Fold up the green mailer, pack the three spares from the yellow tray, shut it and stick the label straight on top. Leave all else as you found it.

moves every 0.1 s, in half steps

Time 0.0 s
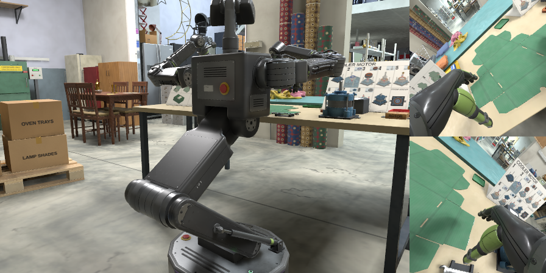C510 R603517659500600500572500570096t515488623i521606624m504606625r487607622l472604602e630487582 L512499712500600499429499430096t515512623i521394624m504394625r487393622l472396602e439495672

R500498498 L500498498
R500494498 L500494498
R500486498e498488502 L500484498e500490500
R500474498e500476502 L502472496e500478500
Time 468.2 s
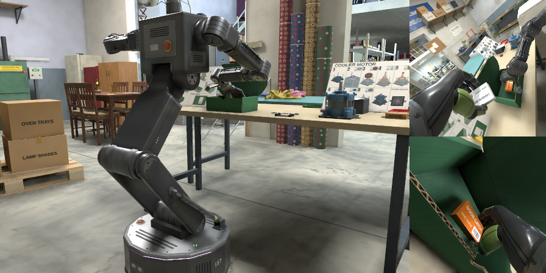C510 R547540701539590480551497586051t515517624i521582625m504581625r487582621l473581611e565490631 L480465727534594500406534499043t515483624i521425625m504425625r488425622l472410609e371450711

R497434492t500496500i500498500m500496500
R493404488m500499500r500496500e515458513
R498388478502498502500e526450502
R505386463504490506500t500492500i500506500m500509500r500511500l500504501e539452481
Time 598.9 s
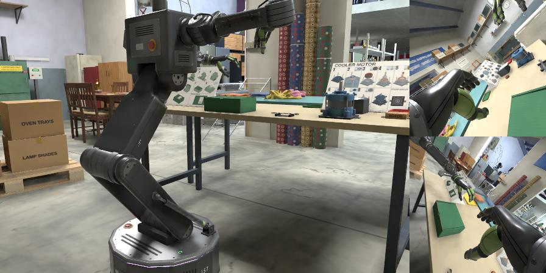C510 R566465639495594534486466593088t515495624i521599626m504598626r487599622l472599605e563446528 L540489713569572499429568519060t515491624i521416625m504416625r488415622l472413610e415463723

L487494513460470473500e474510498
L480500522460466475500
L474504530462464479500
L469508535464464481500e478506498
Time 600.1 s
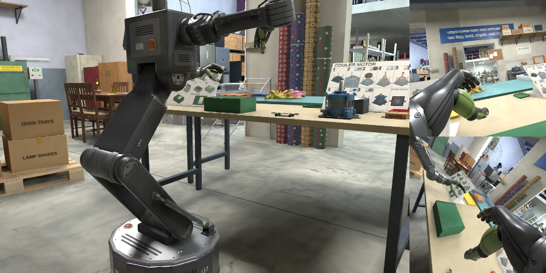C510 R565465639495594534486466593088t515495624i521599626m504598626r487599622l472599605e563445528 L523496730585550515467574442060t515491624i521416625m504416625r488415622l472413610e403465722

hold
hold
hold
B501498499
B503493497
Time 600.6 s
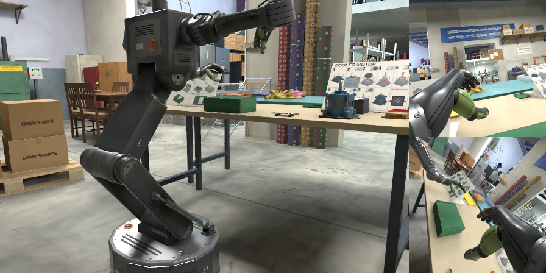C510 R566465638495594534486466593088t515495624i521599626m504598626r487599622l472599605e563445528 L523496731586549515467574441060t515491624i521416625m504416625r488415622l472413610e403465722

B505485493
B508476488
B511467484
B514460480
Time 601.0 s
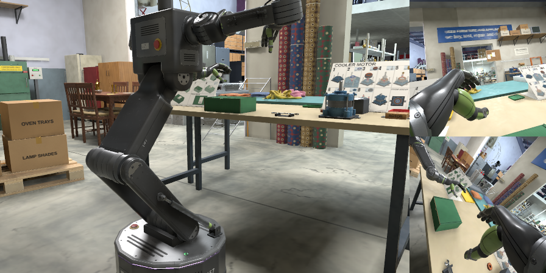C510 R576465631496594534489466593088t515495624i521599626m504598626r487599622l472599605e570446520 L536496724586549512466574443060t515491624i521416625m504416625r488415622l472413610e417465719

B516454477
B518448475
B519443473
B520440470
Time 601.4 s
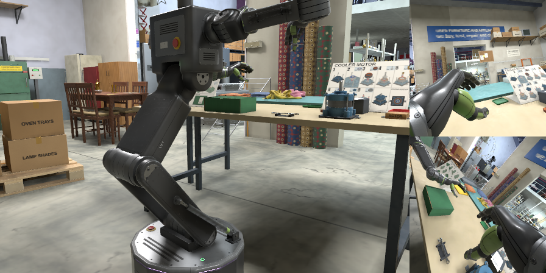C510 R600465612499594534496466594088t515495624i521599626m504598626r487599622l472599605e586445502 L567496708587549505461574445060t515491624i521416625m504416625r488415622l472413610e447465712

B521438469
B521436469
B521436469
B520438470
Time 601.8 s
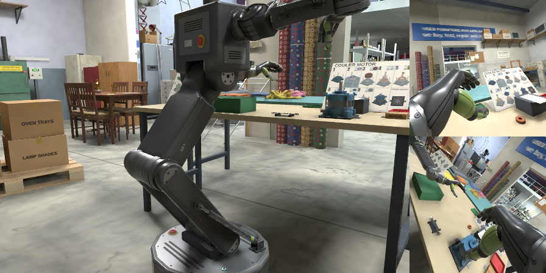C510 R627465585502594534505466594088t515495624i521599626m504598626r487599622l472599605e602445477 L604496684587550497456574449060t515491624i521416625m504416625r488415622l472413610e485465700

B520441471
L494498500500498500500 B519445473
B517449475
L496498502500500500500 B515455478
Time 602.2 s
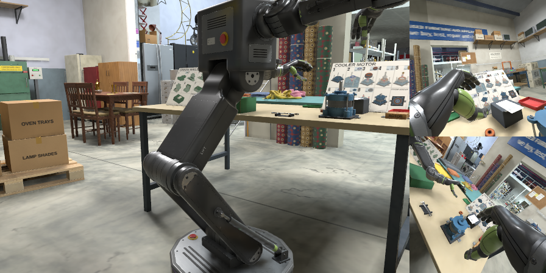C510 R647465563504594534513465593088t515495624i521599626m504598626r487599622l472599605e615445454 L631496663586550492453574453060t515491624i521416625m504416625r488415622l472413610e517465686

B513462481
B511470485
L494498504 B508478489
B505486493
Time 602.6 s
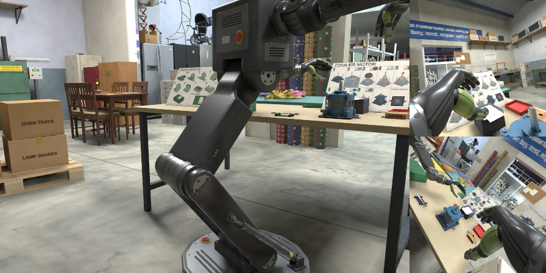C510 R661465544506594534518465592088t515495624i521599626m504598626r487599622l472599605e621445441 L651496645586550487450574456060t515491624i521416625m504416625r488415622l472413610e534465677

hold
hold
hold
hold
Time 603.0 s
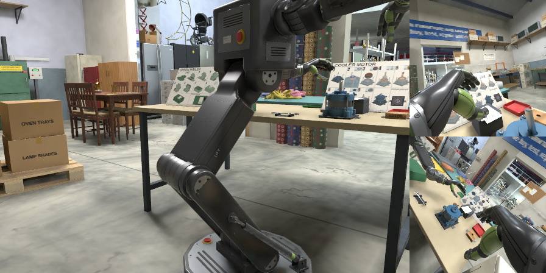C510 R661465544507594534518466592088t515495624i521599626m504598626r487599622l472599605e622445440 L651496645586550486450574456060t515491624i521416625m504416625r488415622l472413610e536465676

hold
hold
hold
hold
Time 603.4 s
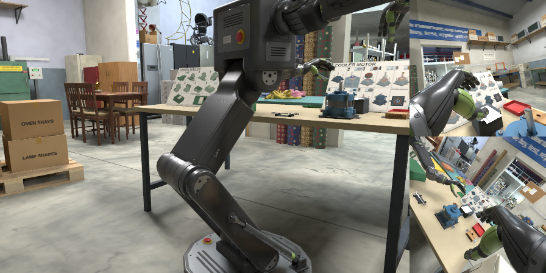C510 R662465543506594534518466592088t515495624i521599626m504598626r487599622l472599605e622445440 L652496644586550486450574456060t515491624i521416625m504416625r488415622l472413610e536465676

hold
Li499499500m500501500l500499499
Lt500505501i498493501m500510497r500507498l500501500
Lt500512501i496486501m501532479r500528488l502518500
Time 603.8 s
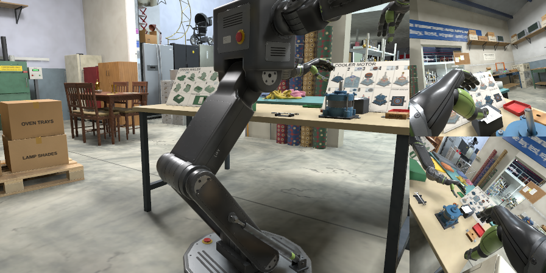C510 R661465543507594534518466592088t515495624i521599626m504598626r487599622l472599605e622445440 L652496644586550486450574456060t515491624i521415625m504417625r488415622l472413609e536465676

Lt500518499i495484499m501537461r502543465l506542486
R498498500 Lt500515497i496487497m501525458r502534452l506544464
Lt500509498i498493498m501509473r502514461l503525455
Lm501501490l500506468
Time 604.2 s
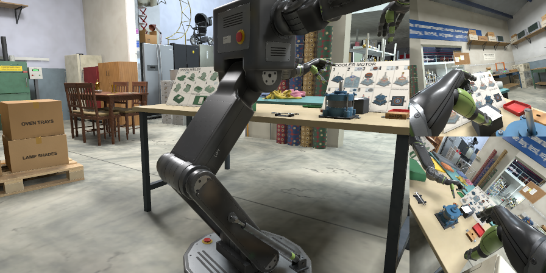C510 R661465543507594534518466592088t515495624i521599626m504598626r487599622l472599605e622445440 L652496644586550486450574456070t515511623i515395624m506456579r490461573l478462575e536465676

Lm501500496l500500488
Lm500500498r500500498l501500498
L510510503500502502500t500489502i500511502l501499497
L533532508498506506500t500484502
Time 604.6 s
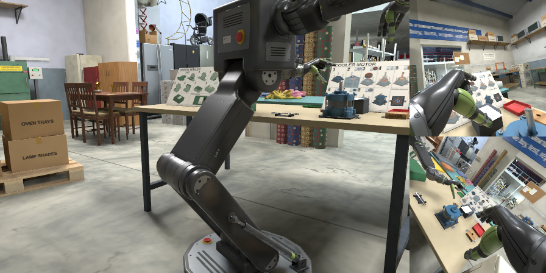C510 R661465543507594534518466592088t515495624i521599626m504598626r487599622l472599605e622445440 L653497645585550486449574456067t515510624i515398625m506456575r490460567l479461562e537466676

L549546510499510508500t500486501i500513501
L553550510499512510500t500491500i500511500
L553548510499512510500t500492499i500510499
L551548510499510508500t500490500i500510500
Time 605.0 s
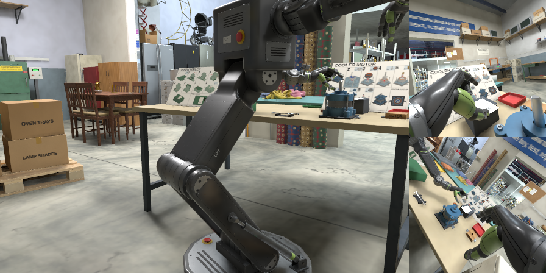C510 R662465543507594534518466592088t515495624i521599626m504598626r487599622l472599605e622445440 L665508646580556478440569460043t515493625i515414625m506456575r490460566l479461560e546470673

L537538509498508506500t500489500i500512500
L516516505t500489500i500512500
L500502502500500502500t500491500i500507500
Lt500492500i500505500
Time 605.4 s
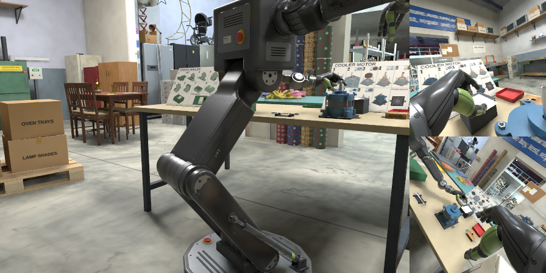C510 R662465543507594534518466592088t515495624i521599626m504598626r487599622l472599605e622445440 L670514647577559475436567461023t515480625i516428625m506457575r490460566l479461560e550473670

Lt500498499i500506499m500500499r500500499
Lt501485496i502520495m500500497r500500498l500500498
L502506498t500493498i500507498m500500499r500500499l500500499
L508518495t501483496i501513496m500500498r500499498l500500498
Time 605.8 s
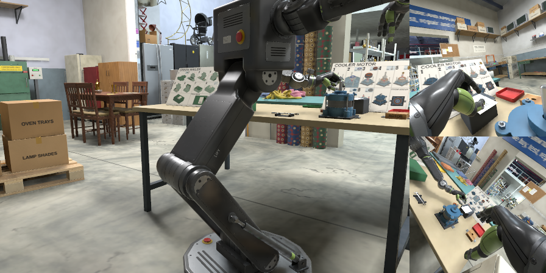C510 R661465543507594534518465592088t515495624i521599626m504598626r487599622l472599605e622445440 L669514647577559475436567461006t515470623i517441623m506457573r490460565l479460558e550473670

L512528495t499507502i498489503m500500502r500500501l500500501
L514532495500498498500t500509503e521516484
L512532495e525520482
L512530495500498500500
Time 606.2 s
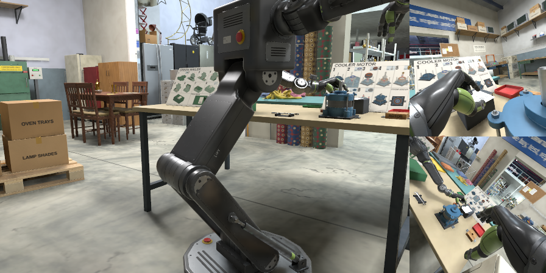C510 R662465543507594534518466592088t515495624i521599626m504598626r487599622l472599605e622445440 L673521646577558475437567461014t515474624i515432625m506457574r490460566l478461559e555477667

L512526497i500499500
L514516497
L514508499
L512502501
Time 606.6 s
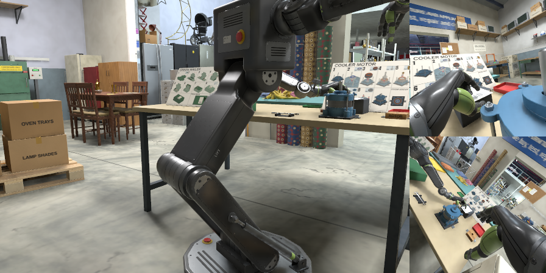C510 R662465543507594534518466592088t515495624i521599626m504598626r487599622l472599605e622445440 L676526645577559476437567461016t515475625i515431625m506457574r490460566l478461559e558481664

L512500503
L514498503
L510498501
L504496500
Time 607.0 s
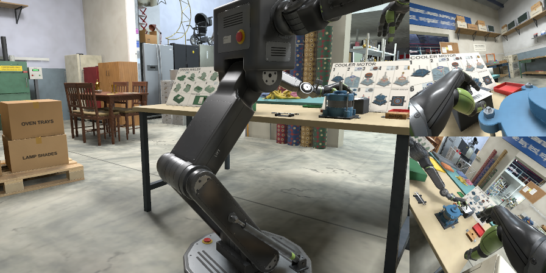C510 R662465543507594534518466592088t515495624i521599626m504598626r487599622l472599605e622445440 L679526646577559476437567461016t515475625i515431625m506457574r490460566l478461559e561481662

hold
hold
hold
L498500502
hold
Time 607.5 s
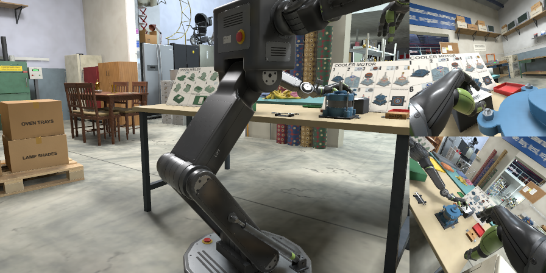C510 R662465543507594534518465592088t515495624i521599626m504598626r487599622l472599605e622445440 L680526646577559476437567461016t515475625i515431625m506457574r490460566l478461559e561481662

L498500502
hold
hold
hold
Lt500493500i500505500
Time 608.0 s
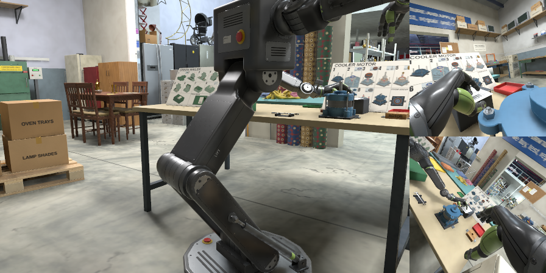C510 R662465543507594534518466592088t515495624i521599626m504598626r487599622l472599605e622445440 L680527646577559476437567461016t515475625i515431625m506457574r490460566l478461559e561481661

hold
Lt500494500i500505500
Lt499494500i500505500
Lt499495500i500505500
